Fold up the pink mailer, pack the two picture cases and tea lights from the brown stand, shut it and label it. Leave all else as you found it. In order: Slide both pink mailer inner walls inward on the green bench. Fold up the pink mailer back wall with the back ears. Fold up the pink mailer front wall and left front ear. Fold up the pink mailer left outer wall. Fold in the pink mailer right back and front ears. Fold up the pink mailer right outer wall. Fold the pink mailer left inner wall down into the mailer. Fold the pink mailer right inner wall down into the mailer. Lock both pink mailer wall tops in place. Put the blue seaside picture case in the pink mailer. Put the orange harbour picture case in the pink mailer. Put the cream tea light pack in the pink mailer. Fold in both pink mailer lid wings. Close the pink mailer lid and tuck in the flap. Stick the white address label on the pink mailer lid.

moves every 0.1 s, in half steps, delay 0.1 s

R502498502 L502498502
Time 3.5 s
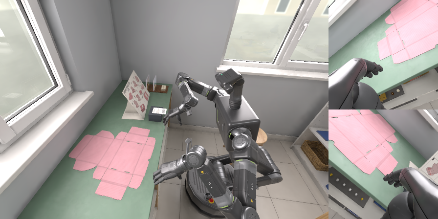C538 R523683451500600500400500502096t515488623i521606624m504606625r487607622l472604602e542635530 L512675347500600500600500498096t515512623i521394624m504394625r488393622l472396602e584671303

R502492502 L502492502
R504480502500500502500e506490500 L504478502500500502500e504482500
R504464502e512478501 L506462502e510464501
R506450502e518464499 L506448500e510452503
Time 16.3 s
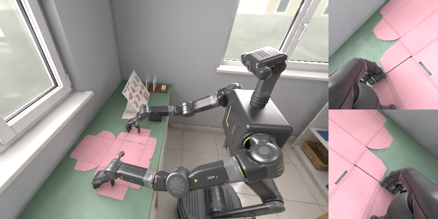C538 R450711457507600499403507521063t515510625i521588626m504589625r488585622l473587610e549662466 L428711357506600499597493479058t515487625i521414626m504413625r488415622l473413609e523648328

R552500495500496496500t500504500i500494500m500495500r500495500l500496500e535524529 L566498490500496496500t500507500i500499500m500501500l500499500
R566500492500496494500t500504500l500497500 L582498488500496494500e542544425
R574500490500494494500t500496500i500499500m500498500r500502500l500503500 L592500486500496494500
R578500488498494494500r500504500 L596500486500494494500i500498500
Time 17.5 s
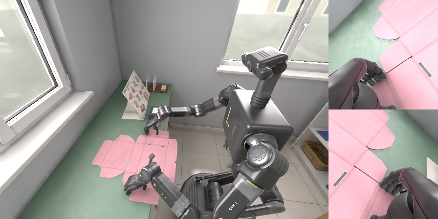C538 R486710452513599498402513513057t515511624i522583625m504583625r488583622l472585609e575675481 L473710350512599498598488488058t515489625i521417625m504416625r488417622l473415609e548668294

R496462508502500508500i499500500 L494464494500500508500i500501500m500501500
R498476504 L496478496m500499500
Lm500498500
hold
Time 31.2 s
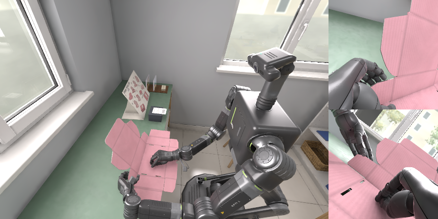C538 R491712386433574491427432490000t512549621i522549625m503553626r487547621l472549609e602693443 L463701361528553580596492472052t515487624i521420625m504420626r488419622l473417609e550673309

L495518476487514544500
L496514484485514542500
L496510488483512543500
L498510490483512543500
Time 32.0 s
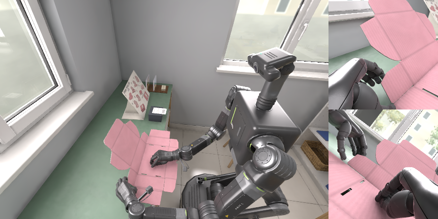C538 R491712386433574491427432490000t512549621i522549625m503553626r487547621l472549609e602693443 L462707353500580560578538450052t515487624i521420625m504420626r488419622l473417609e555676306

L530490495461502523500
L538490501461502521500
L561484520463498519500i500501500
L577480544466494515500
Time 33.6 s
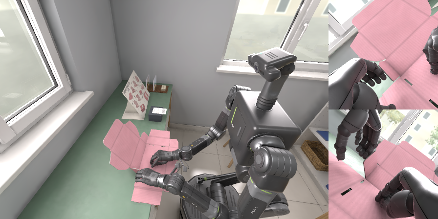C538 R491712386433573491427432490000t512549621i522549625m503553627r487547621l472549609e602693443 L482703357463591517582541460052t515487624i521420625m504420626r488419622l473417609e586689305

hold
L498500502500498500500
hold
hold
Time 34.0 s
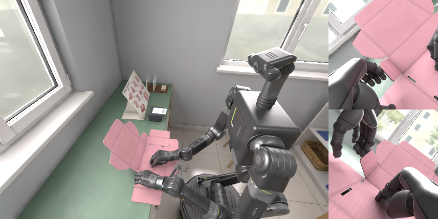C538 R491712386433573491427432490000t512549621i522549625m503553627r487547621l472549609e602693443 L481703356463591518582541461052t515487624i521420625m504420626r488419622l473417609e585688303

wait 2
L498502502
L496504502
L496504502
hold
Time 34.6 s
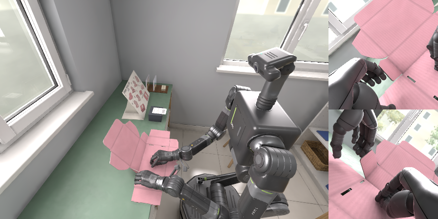C538 R491712386433573491427432490000t512549621i522549625m503553627r487547621l472549609e602693443 L481703356463591517582541461052t515487624i521420625m504420626r488419622l473417609e586688304

hold
R505484518502504484500t504497502i499497499m501497498r500502500l499502500 L526494495502504502500
R507458530503508470500t503485504i500512503m501508501r499513502l496511502 L554488490502510504500
R505452530503506464500t503472503i501524502m499523500r499526502l498526501 L568486486502512506500
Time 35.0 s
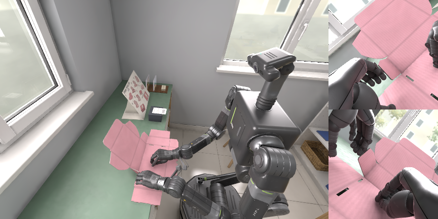C538 R491711388436576492424435491000t512547622i522548625m503552626r487547621l472549609e602693444 L483703356463591519582542460052t515487624i521420625m504420626r488419622l473417609e587688302

R501470524503502462500t504473503i501528500m500522500r500531501l501528500e447484526 L570486488504512508500
R495484524503502460500t501478500i499521498m501513498r501520499e441482520 L572488488506512508500
R493490522503502462500m501509499r501510498l502509499e436478518 L570488488504512508500
R491492522503502462500l501505499e431474520 L570494488504514506500
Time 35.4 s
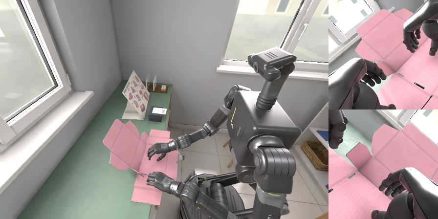C538 R492705394458591496410458493041t516520625i522576626m503574626r487578623l471578610e591690449 L498700353459588524576547455052t515487624i521420625m504420626r488419622l473417609e600685291

R491492524503502462500e427466524 L570502490506516506500
R491492522503500462500m500502500e427462522 L570508492506518506500
R491492522505496462500e434462514 L572510494506518506500
R491496518505488468500 L572512494506520506500
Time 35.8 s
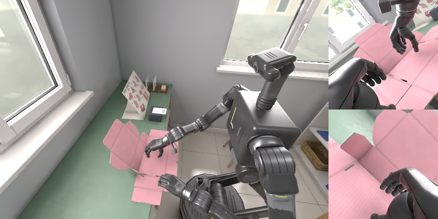C538 R491704399488599499401488492052t515513624i521580626m504580625r487581622l472583609e577683454 L514700351458584533566554448052t515487624i521420625m504420626r488419622l473417609e612675278

R492496512503478474500 L570514494506520506500
R494498506503470482500 L566520496506520508500
R494498500504464490500 L560528500508518508500
R494500498502462496500 L556536500508516508500
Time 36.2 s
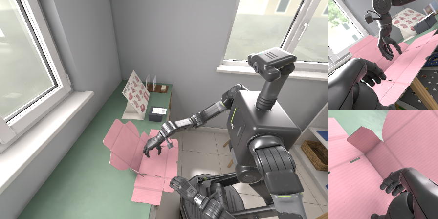C538 R491703400504600502403504478052t515513624i521580626m504580625r487581622l472583609e568677456 L528703350459581542557559442052t515487624i521420625m504420626r488419622l473417609e614659263

R496502498500462498500 L548542503508514508500
R498502498500462498500 L534552507510512508500
R496502498502464496500 L520564511510508508500
R496502496502464496500 L508568516510504508500
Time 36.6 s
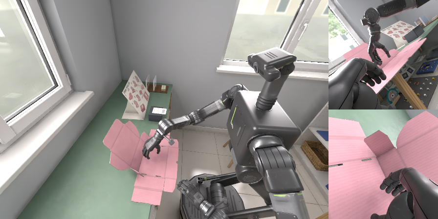C538 R490704400506600506414508449052t515513624i521580626m504580625r487581621l472583609e565674460 L538714351459574552546567442052t515487624i521420625m504420626r488419622l473417609e607652258

R496500496502462496500 L505568522508502506500
R498500496502462498500 L501566526506502504500
R498500496500462498500 L499562530504502504500
R498502496500462496500 L489552538500500500500
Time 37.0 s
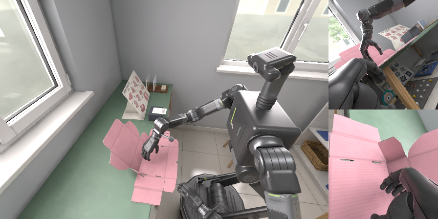C538 R489704399506599509432511428052t515513624i521580626m504580625r487581621l472583609e561670461 L539728356456569558542572445052t515487624i521420625m504420626r488419622l473417609e603662264

R496502496502464496500 L481538549496496496500
R498510498498464500500 L476526557494496494500
R498520500492466502500 L472516559492494494500
R498536504486470504500 L468504563492494496500
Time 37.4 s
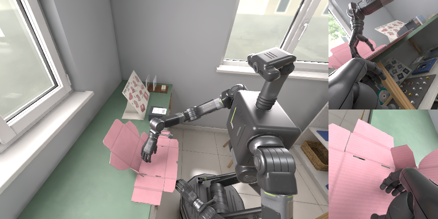C538 R489706398505599510454511412052t515513624i521580626m504580625r487581621l472583609e557667460 L535736366457571555545570444052t515487624i521420625m504420626r488419622l473417609e602673274

R498544504480476509500 L470496561494494496500
R500534504484486506500 L479496541
R502520506i500502500 L492498516
Ri500502500 L498498502500498500500
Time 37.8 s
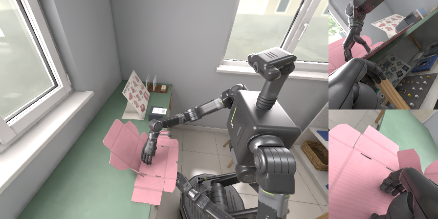C538 R488711398499600499467499406051t515514624i521579626m504580625r487581621l472583609e559669461 L530736376457574551548567443052t515487624i521420625m504420626r488419622l473417609e602680283

Ri500502500
hold
Ri500503500 L498498500
Rt499499500 L500476500496500496500
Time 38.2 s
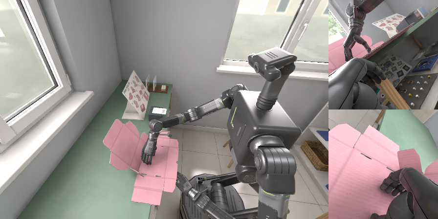C538 R488711397499600500467499406051t516514624i521579625m504580625r487581621l472583609e559668460 L530736376456574551548567444052t515487624i521420625m504420626r488419622l473417609e603680284

Ri500504500 L502452498490500492500
L500436498488500490500
L494432500488502488500
Rt499499501 L486430502488500488500
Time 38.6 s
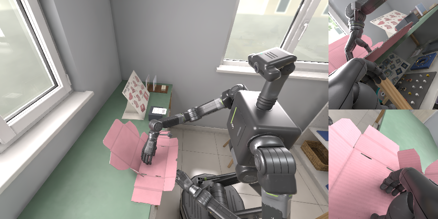C538 R488711397499600500467499406052t515513624i521580625m504580625r487581621l472583609e559668460 L530727375461580546552560440052t515487624i521420625m504420626r488420622l473417609e607679282

Rm501501501 L480432503486500490500
L476432505486500490500
L472432505486500490500r499495499
Rt499498500i500500501 L468436507486500488500
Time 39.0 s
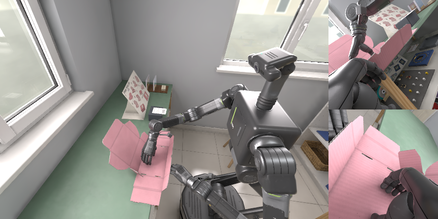C538 R488711397499600500467500406052t515514625i521582625m504580625r487581621l472583609e559668460 L527714375468587538557550434052t515487624i521420625m504420626r488422622l473417609e609680284

Ri500498500m500501500 L464442507484500484500
L454452511479496481500l498497500e427526546
L446464514475492479500l498496500e416530563
Ri500498500 L444480516475484479500
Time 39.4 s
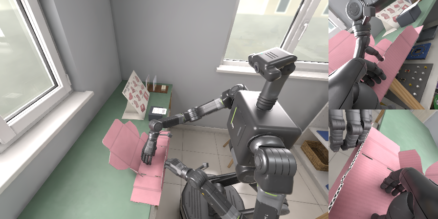C538 R488711397499600500467500406053t515514624i521582625m504580625r487581621l472583609e559668460 L521704376476593528562536430052t515487624i521420625m504420626r487419621l474420609e598684290

Ri500497500 L446494514477478479500r500500501l497495499
L452504509477478477500
Rt500498501 L460510505479480479500l500501500
Ri500497500 L488506500494490494500
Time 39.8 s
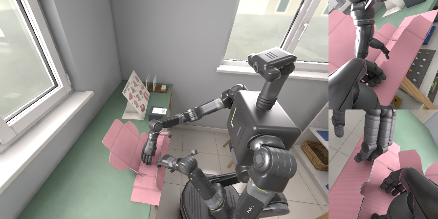C538 R488711397499600500467500406052t515514624i521582625m504580625r487581621l472583609e559669460 L511702378491599508576512436052t515487624i521420625m504420626r488421621l472415609e583688304

Rt500497501i500497500 L520500499508502512500
L548500495517508520500r499496501
Rt499497500 L560504492519510521500
Rt499497500i501499500 L570510488519508521500
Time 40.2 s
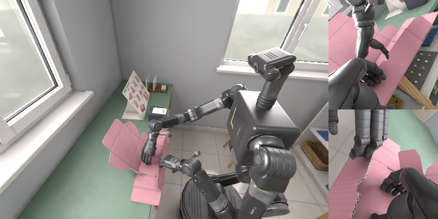C538 R488711397500600500467500406051t515514625i521579625m504581625r487581621l472583609e559668460 L516702377484598514574521436052t515487624i521420625m504420626r487419622l472417609e588688303

L573516482519506519500r500500499
L563522466516502516500r500502499
L544524445512498512500l500504501
Rt500496500i500500501 L518522425508494508500
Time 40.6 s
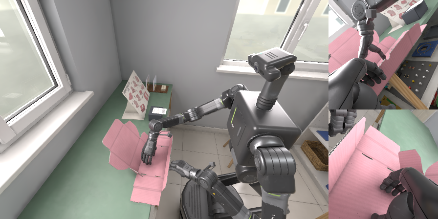C538 R488711397499600500467500406051t515514625i521579625m504581625r487581621l472583609e559668460 L530704372470592526568540438052t515487624i521420625m504420626r487419621l473416609e610683290

Ri500501500 L498520416506492506500
Ri500501500m499500501 L487520412506490504500l500499500
L485518412504490504500
Ri500502500m500499500 L490510442502494504500
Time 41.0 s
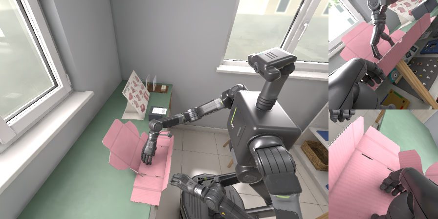C538 R488711397499600500467499406052t514513624i521579625m504581625r487581621l472583609e559669460 L529708353464589529569546445052t515487624i521420625m504420626r487419621l473417609e620671276

hold
Rt501497500 L496502500500498500500
Ri500502500
L494500502
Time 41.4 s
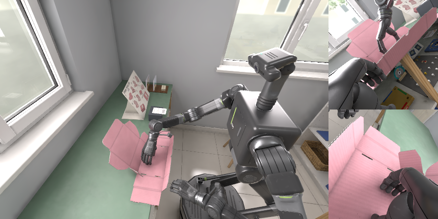C538 R488711397499600500467499405052t514513624i521580625m504581625r487581621l472583609e559669460 L529709348462588529570548447052t515487624i521420625m504420626r487419621l473417609e621666271

Ri499502500 L464508497496502506500
L428514494492502512500
L416500502488504502500
L428478516484508486500
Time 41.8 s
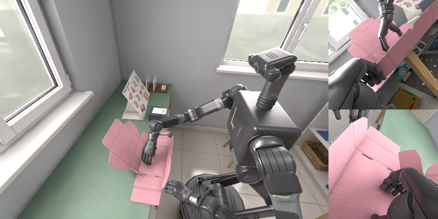C538 R488711397499600500467499405053t514513624i521580625m504581625r487581621l472583609e559669460 L519710347458587526567549444052t515487624i521420625m504420626r487419621l473417609e615668271

Rt502497501 L443468524481512479500
L451468527481516477500
L463474531481520477500m499498499
L475480533483524478500
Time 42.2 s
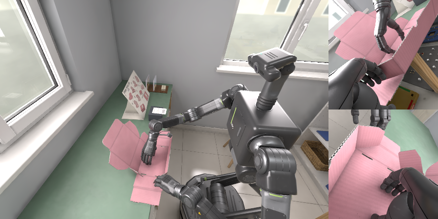C538 R488711397499600500467500405053t515513624i521581625m504581625r487581621l472583609e559669460 L508705352474595517567530432051t515487624i521420625m504421626r487419621l473417609e591668269

Ri500501501 L481484535485526480500
L483486535487526482500
L489488540490528486500m500500501
L497494544492532490500
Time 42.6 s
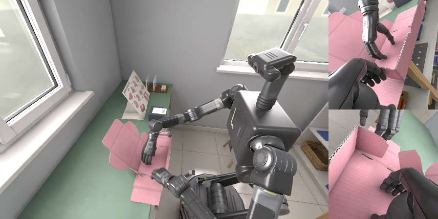C538 R488711397499600500468499405052t515513625i521580626m504580625r487581621l472583609e559669460 L505702358490599510556514418052t515487624i521420625m503419625r487419621l473417609e572664272

Ri500501500 L503500546494534492500
L505502542496532494500
L500500514502512500500
L493498480510486504500i501498500
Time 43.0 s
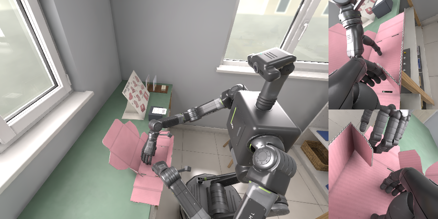C538 R488711397499600500467499405052t515513625i521581626m504580625r487581621l472583609e559669460 L505702367497600508536508407052t515487624i521420625m504419626r487419621l473417609e561664279

Rt501497500 L493500462514472508500
L495502458514470512500
Ri500501500 L501504464514472514500
L505506468512472516500i500501500e569508476
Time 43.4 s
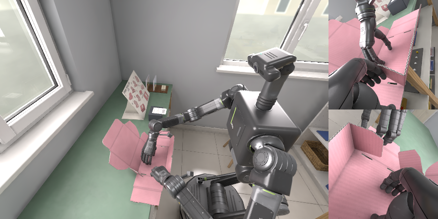C538 R488711397499600499467499405053t515513624i521580626m504580625r487581621l472583609e559669460 L504702359488598516552520417053t515487624i522419625m504419626r487419621l473417609e570664273

L507508470512472516500e574514484
Ri500501499 L509508470510474516500
L505504480506482512500
hold
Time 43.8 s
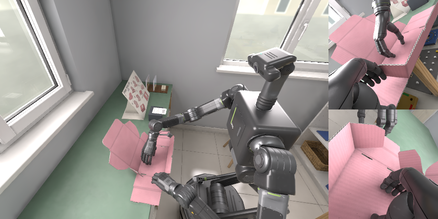C538 R488711397499600500467499405053t515513624i521581625m504580625r487581621l472583609e559669460 L505704352474594521564533430052t515487624i522420625m504419626r487419621l473417609e584666269

Ri500499500
hold
Ri500499501
Rm500501501 L502500498500506498500
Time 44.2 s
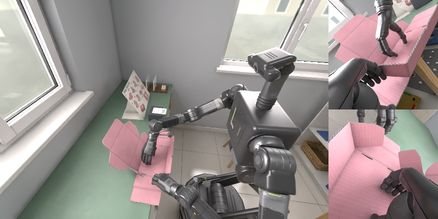C538 R488711397499600500467500405053t515513624i521580625m504580625r487581621l472583609e559668460 L505704352472594521564534431052t515487624i522420625m504419626r487419621l473417609e587667269

L510500486502522498500
Rt500497500 L513498472502536498500
L513496464502538496500
Rt500497501 L509496464500534496500
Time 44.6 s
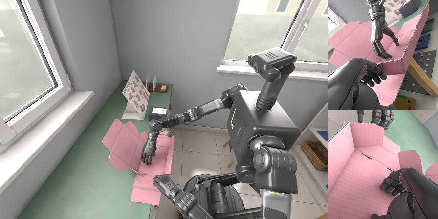C538 R488711397499600499467499405052t515513624i521580625m504580625r487581621l472583609e559669460 L508704348478594526552534421052t515487624i522420625m504419626r487419621l473417609e582656262

L511498466502536496500e498476488
Rt500498501 L517502465504540496500e512510502
L523512467514540500500
L529532471526530505500
